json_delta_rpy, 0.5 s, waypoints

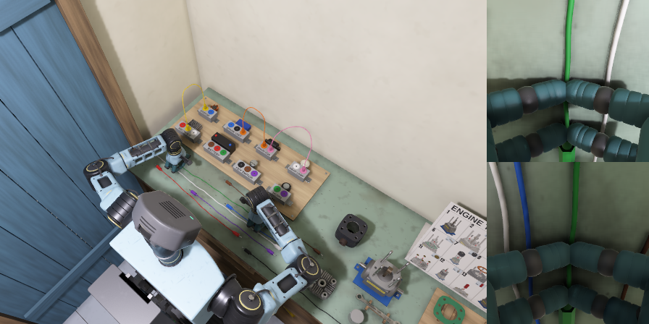R 420 -24 -5, 0 -6 -100, 100 3 0, 0, tips 19 -4 110, 19 7 110, -19 6 112, -19 -6 112. L 409 434 -5, 0 6 -100, -100 -3 0, 0, tips 19 5 111, 19 -7 111, -19 -7 112, -19 6 112. Base. Camera -43 -369 1408, 39 35 -85, 63 -77 -3

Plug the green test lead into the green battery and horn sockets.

{"right": {"position": {"x": 3.1, "y": 1.5, "z": 22.9}, "rotation": {"roll": 1.0, "pitch": -0.8, "yaw": -0.3}, "thumb": {"thumb_x": 0.0, "thumb_y": 18.4, "thumb_z": -21.2}, "index": {"index_x": 0.0, "index_y": -26.3, "index_z": -32.4}, "middle": {"middle_x": 0.0, "middle_y": -27.0, "middle_z": -35.4}, "ring": {"ring_x": 0.0, "ring_y": 26.4, "ring_z": -36.1}}, "left": {"position": {"x": 4.1, "y": -3.1, "z": 22.0}, "rotation": {"roll": -0.8, "pitch": -1.0, "yaw": 1.5}, "thumb": {"thumb_x": 0.0, "thumb_y": -19.2, "thumb_z": -22.4}, "index": {"index_x": 0.0, "index_y": 25.9, "index_z": -33.7}, "middle": {"middle_x": 0.0, "middle_y": 27.2, "middle_z": -35.2}, "ring": {"ring_x": 0.0, "ring_y": -26.6, "ring_z": -35.8}}, "base": {"forward": 0.0, "left": 0.1, "turn_left": 0.0}}
